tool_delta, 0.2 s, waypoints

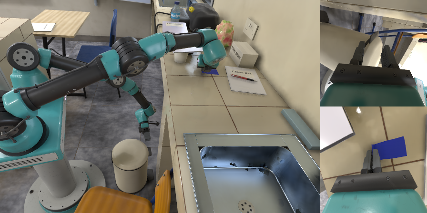R 268 509 915, 3 75 66, 100 0 -4, 2. L -11 1101 898, 28 43 -86, 0 -90 -44, 44. Camera 1491, 5 66 75, 100 -7 0

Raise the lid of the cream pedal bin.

R506501467500500500501 L500500500
